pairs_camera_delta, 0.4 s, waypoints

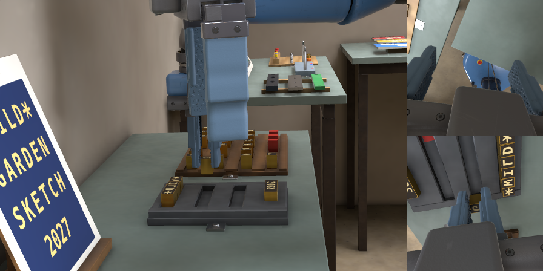R 3 31 954, 4 97 22, -99 2 13, 16. L 9 -19 529, 5 97 22, -14 -21 97, 94. Base. Camera 1125, -5 -97 -22

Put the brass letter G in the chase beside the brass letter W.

R: position x=+0 y=+4 z=+2 rotation rx=-0.1 ry=+0.0 rz=+0.1 grip=-16 | L: position x=+0 y=+0 z=+0 | base forward=+0 left=+0 turn_left=+0.0
